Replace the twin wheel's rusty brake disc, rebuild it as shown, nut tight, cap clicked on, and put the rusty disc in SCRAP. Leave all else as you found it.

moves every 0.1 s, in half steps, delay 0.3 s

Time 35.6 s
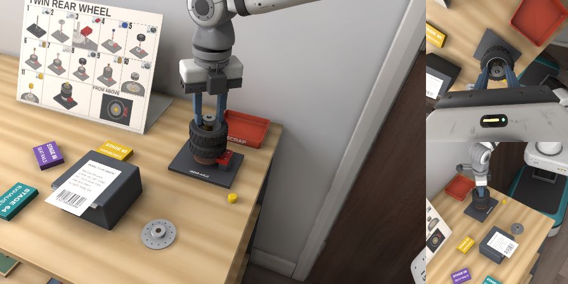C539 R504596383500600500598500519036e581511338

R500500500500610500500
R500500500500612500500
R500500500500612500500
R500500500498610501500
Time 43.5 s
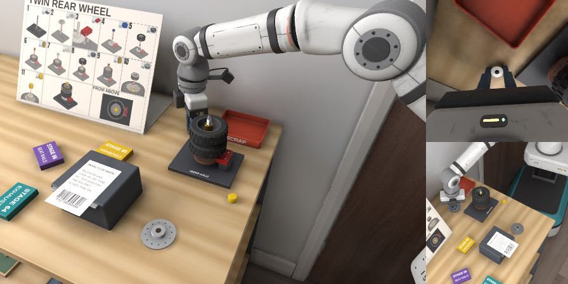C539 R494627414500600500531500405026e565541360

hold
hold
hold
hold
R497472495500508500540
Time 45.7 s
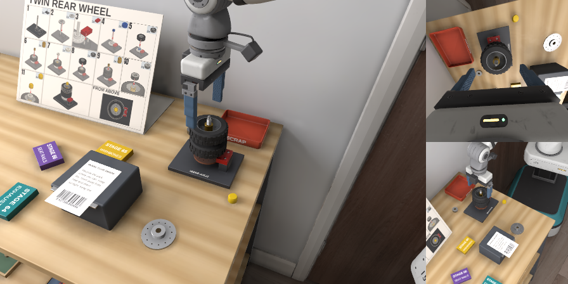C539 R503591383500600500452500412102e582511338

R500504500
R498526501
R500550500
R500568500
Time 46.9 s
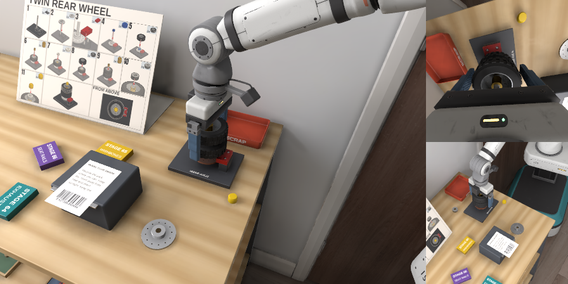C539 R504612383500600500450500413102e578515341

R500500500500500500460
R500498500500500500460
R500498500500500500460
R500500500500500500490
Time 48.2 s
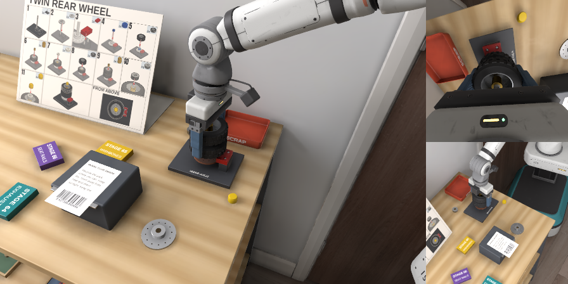C539 R504612383500600500450500413083e578515341

R500398500500502500500
R498416501500514500500
R497446502499526498500
R489470505499532498500
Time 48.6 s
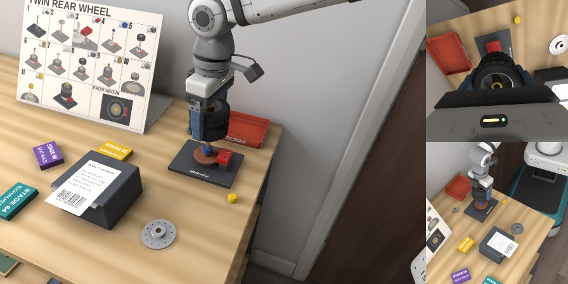C539 R504597383500600500450500413083e581512339

R481480507498536501500
R477488508501538502500
R475496509500538500500
R475504509500536500500
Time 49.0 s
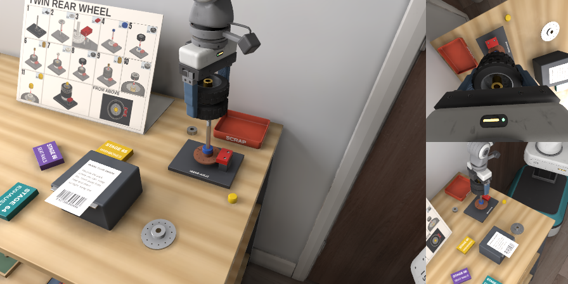C539 R502587384501600500434500425083e582511338

R474508512500536500500
R476510511500538500500
R477512508501538502500
R478512507501536502500
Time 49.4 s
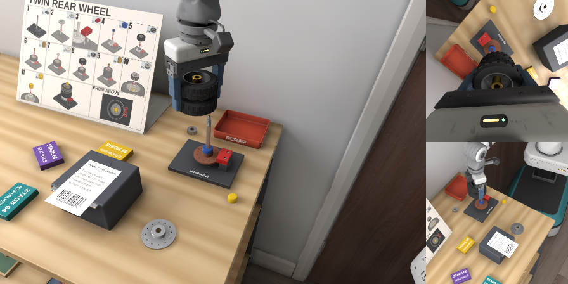C539 R497587386500600500415500447083e577515340

R479514508500536500500
R479516508498538501500
R481516507498538501500
R481516507501536502500
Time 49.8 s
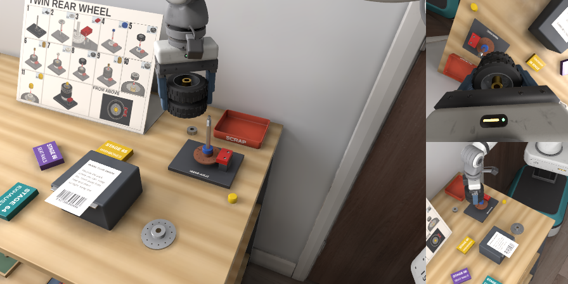C539 R491590387500600500404500473083e573520342

R481518507501536502500
R483518506500536500500
R483518506500536500500
R483520506500536500500
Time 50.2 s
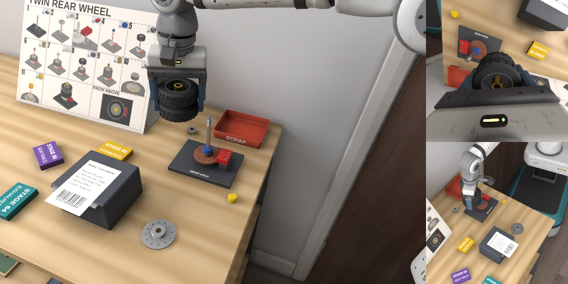C539 R487594389500600500400500501083e568525344

R483520506500538500500
R484520505500538500500
R484522505500536500500
R484522505501536502500
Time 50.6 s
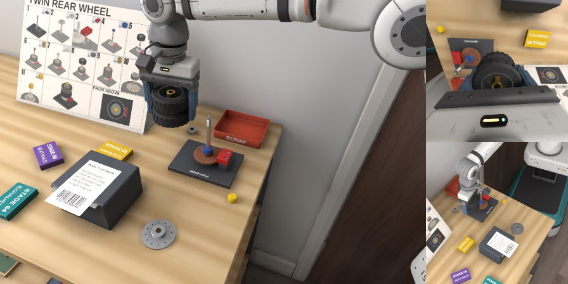C539 R483599391500600500404500529083e565530346

R487522506501536502500
R489520505500538500500
R486522504500538500500
R486524504500536500500
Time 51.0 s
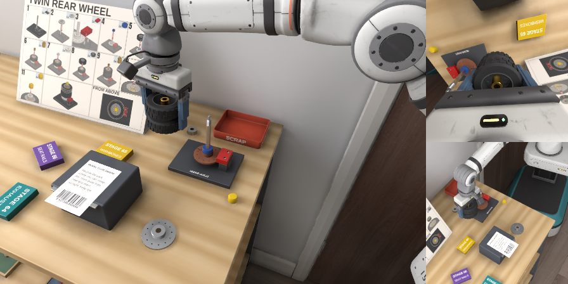C539 R479604392500600500416500555083e561535348

R489522505500536500500
R490522504500536500500
R490524504500536500500
R490526504501538502500
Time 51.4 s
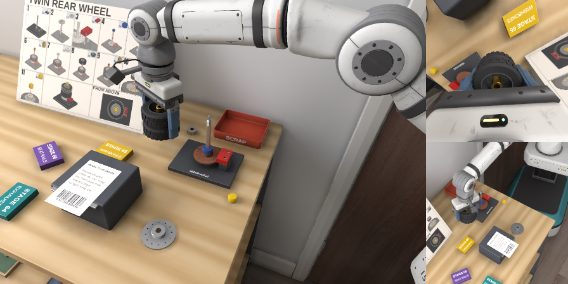C539 R477609393500600500435500576083e558541349

R492526503501538502500
R494524502500536500500
R494524502498536501500
R497526502498538501500
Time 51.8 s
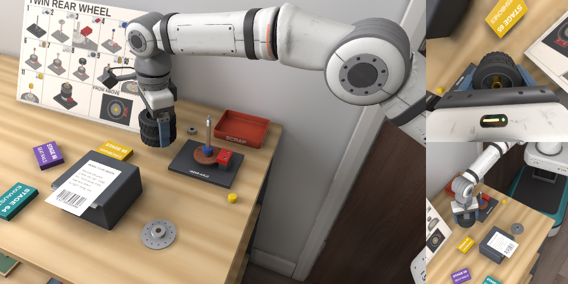C539 R474615394500600500460500591083e556545350

R498524501500536500500
R498526501500524500500
R500524500500512500500
R502512499
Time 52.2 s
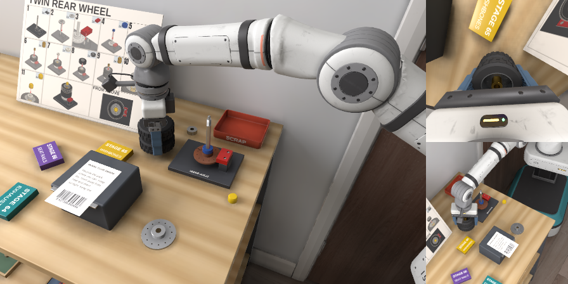C539 R473621395500600499487501599083e554549351

hold
hold
R500502500500500500512
hold
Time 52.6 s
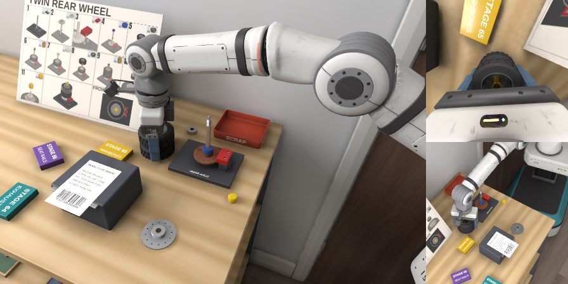C539 R473625395500600500495500600083e554551351

hold
hold
hold
hold
hold
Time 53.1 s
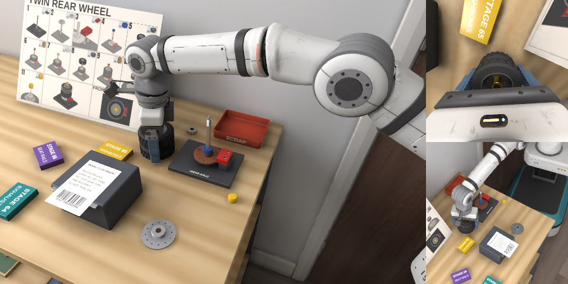C539 R473626395500600500495500600094e554551351

hold
R500470500
R502438499500502500500
R507416496500504504500
R513414494501506509463
R533438489501512513500
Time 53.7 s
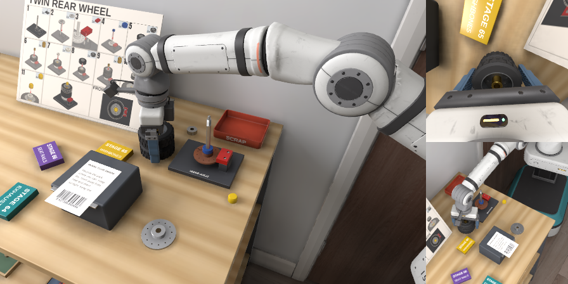C539 R473624395500600500495500600095e554550351

R552468481502516518500
R565486475503516519500
R576496471505518523500
R586506467504522526500
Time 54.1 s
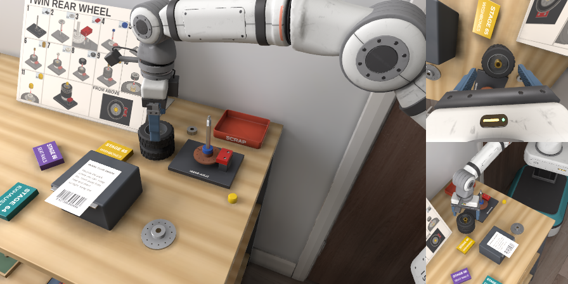C539 R476607393494600501501499600090e561536348

R590510467503522527500
R588514468503522524500
R586518467503522524500
R578518470502520522500
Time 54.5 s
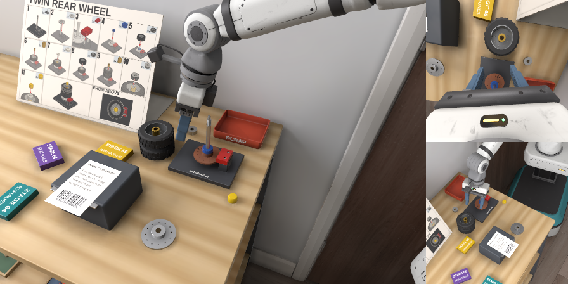C539 R492606387477597506516497599058e580513340

R562516478502516518500
R543514485503510512500
R522508493
R506502498500502500500
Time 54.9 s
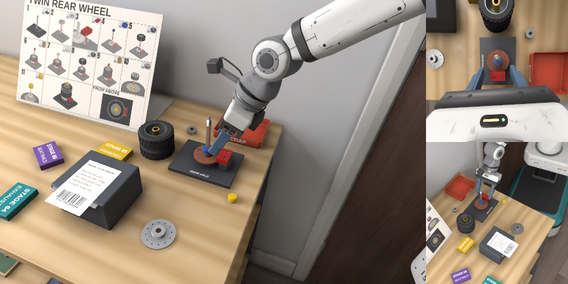C539 R511609380460591514532499595058e597500332

hold
hold
hold
hold
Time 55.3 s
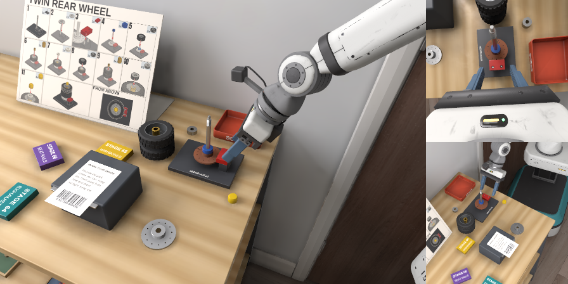C539 R517611378456588517537500593058e601498330

hold
R495514503
R487526506
R485530507
R490522504
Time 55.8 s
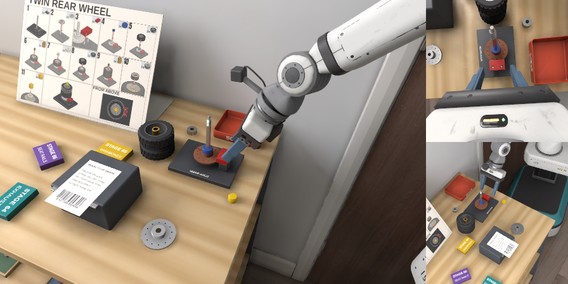C539 R516611378456588517537500593058e601498330

R496512500
hold
R500500500
R500500500500500500460
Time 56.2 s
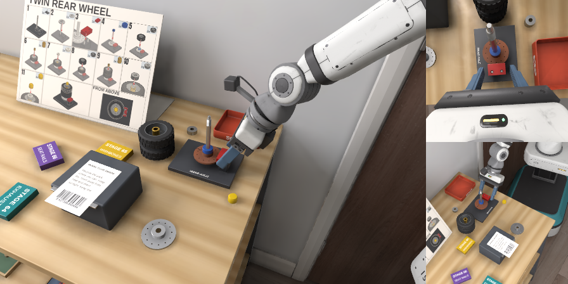C539 R514617379457588517537500593058e596501332

R500500500500500500460
R500500500500500500460
R500500500500500500460
R500500500500500500490
R500500500500500500490
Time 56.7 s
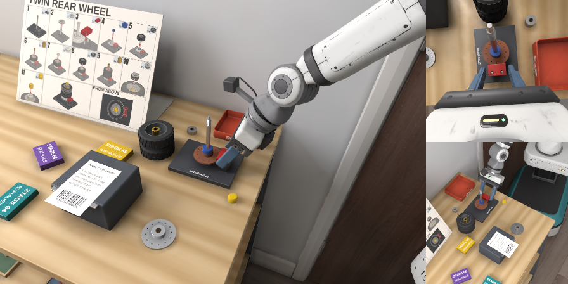C539 R514617379457588517537500593046e596501333

R500500500500500500490
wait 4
R500476500500498500500
R498456494500496500500
R491452470500490500500
R479468445500484500500
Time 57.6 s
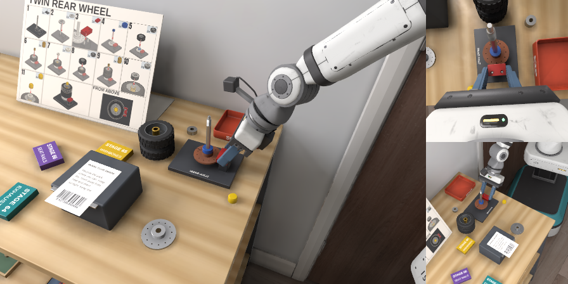C539 R514617379456588517537500593039e596501333

R471498428498482501500
R471530424498482501500
R473548427500482500500
R476554432500482500500
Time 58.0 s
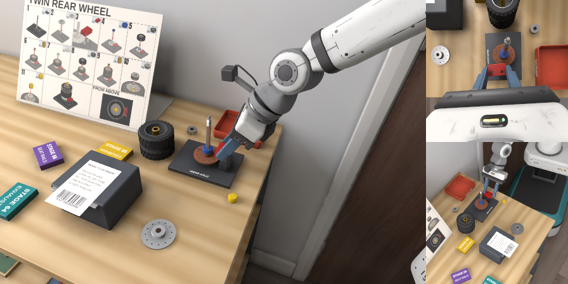C539 R511609373455588514530500595039e600498328

R481550444498486501500
R486544459498488501500
R493534478
R498524494500498500500
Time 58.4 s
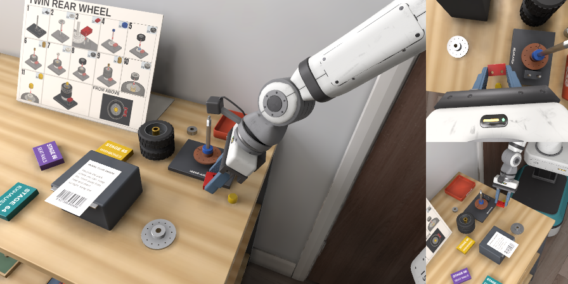C539 R505618357454588508517500599039e593501326

R500512500
hold
hold
R500500500500500500512
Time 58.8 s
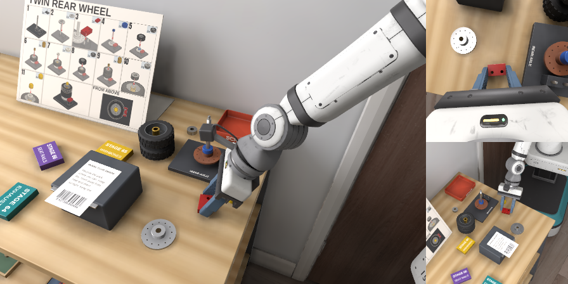C539 R503626352453588505512500599039e588504326

R499498498
hold
R500498500
hold
hold
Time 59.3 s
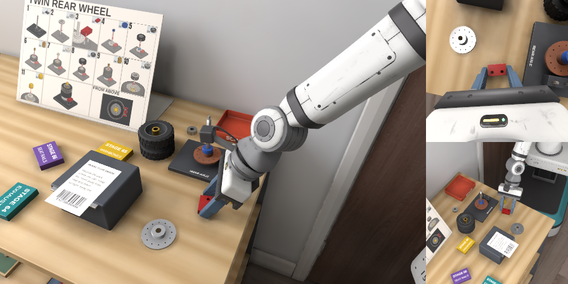C539 R503626351453588505512500599047e588504326

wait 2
R510480501500502500500
R520458506500504500493
R525444529500510500500
R520446554500516500500
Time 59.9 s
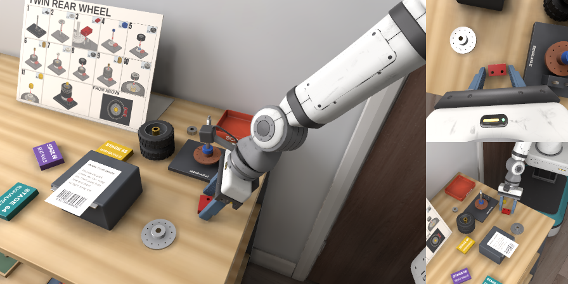C539 R504626351453588505512500599051e588504326

R511454573500520500500
R505464582500520500500
R500476585500518500500
R496484583502516499500
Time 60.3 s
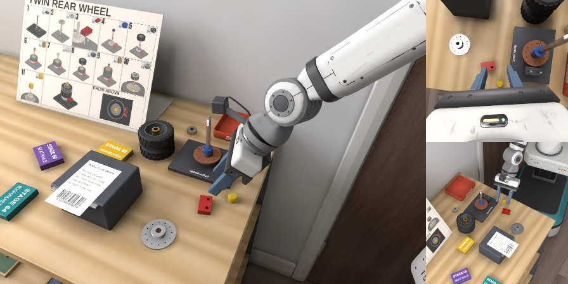C539 R508614359454588509520500598044e596499325

R492494566502514499500
R491504546500512500500
R493504523
R498500508
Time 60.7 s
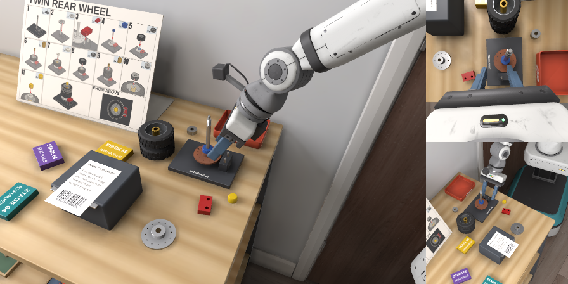C539 R508609377456588516533500594044e597500330

hold
hold
R491518501
R482536505
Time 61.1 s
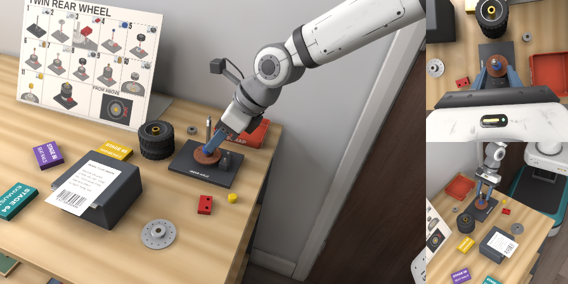C539 R507610382456588517537500593044e595502333

R481540507
R485528507
R492514503
hold
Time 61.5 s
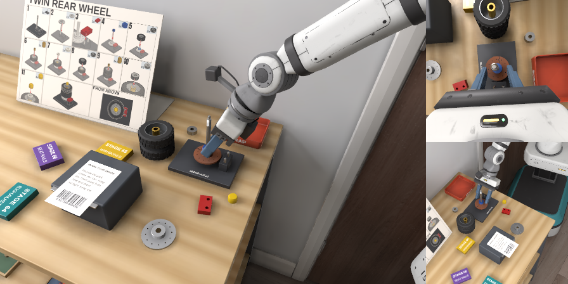C539 R504615383456588517537500593044e592503334

hold
R500498500500500500460
R500500500500500500460
R500500500500500500460
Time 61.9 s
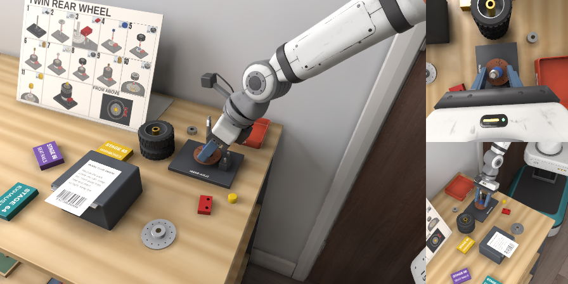C539 R503618383456588517537500593044e589506336

hold
R500500500500500500465
hold
hold
hold
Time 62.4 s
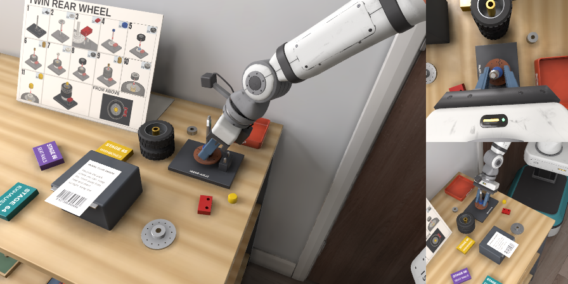C539 R503618383456588517537500593027e589506336

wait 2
R500468500
R500436500
R502408499
R500398500
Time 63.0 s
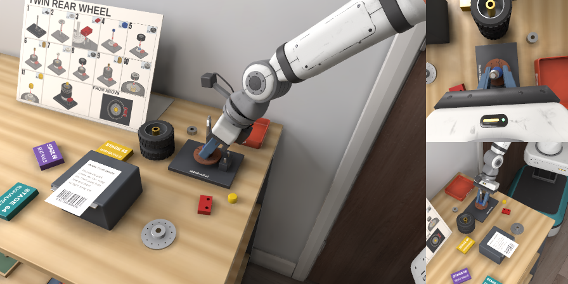C539 R503617383456588517537500593025e589506336

R502392499
R498398497
R482438476500496500500
R467484455500490500500
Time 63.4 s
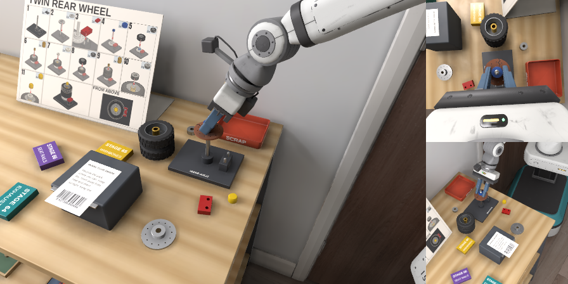C539 R503597383456588517537500593025e597501331

R456532442500486500500
R457560440500486500500
R458578441500484500500
R461584446500484500500
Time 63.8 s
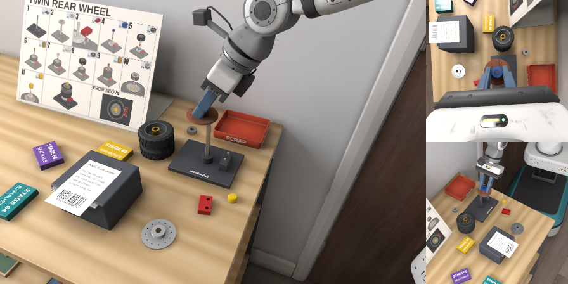C539 R498588377456588515532500595025e600498328

R467588452499484503500
R470590457499486503500
R480584468500488500500
R487572480500488500500
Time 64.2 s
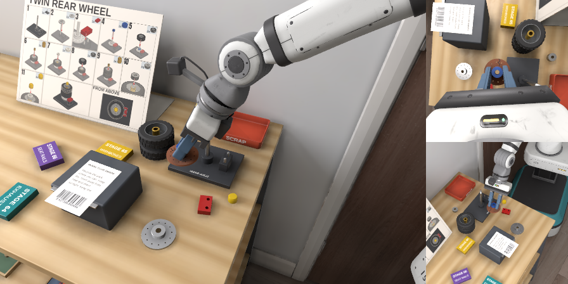C539 R489605364455589510521500598025e590503328

R494550490
R498532497
R502516499500498500500
hold
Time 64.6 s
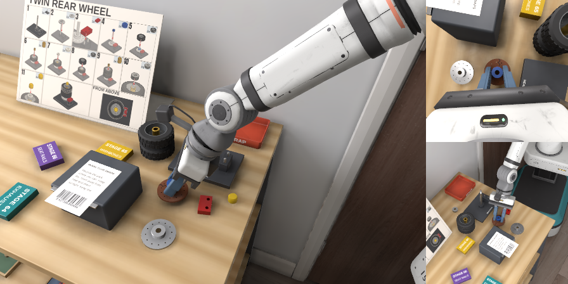C539 R485622358454588505512500599025e579510329

R500502500
hold
R500502500500500500512
hold
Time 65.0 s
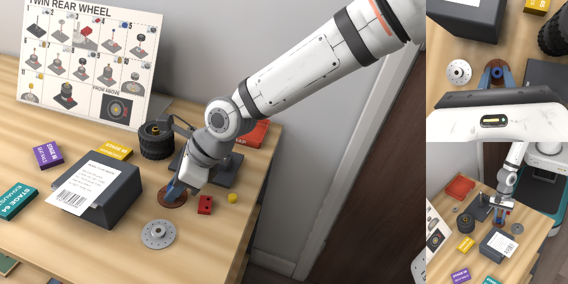C539 R485625358453588505511500599025e577511330

R500500500
hold
hold
hold
hold
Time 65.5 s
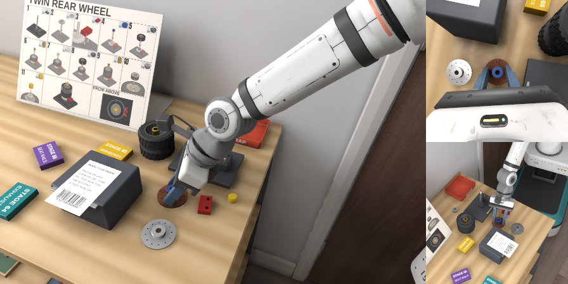C539 R485625358453588505511500599037e577511330

R511478498500500500507
R521458492
R517456463500496500500
R502474432500492500500
R490492417500492500500
R484504418500492500500
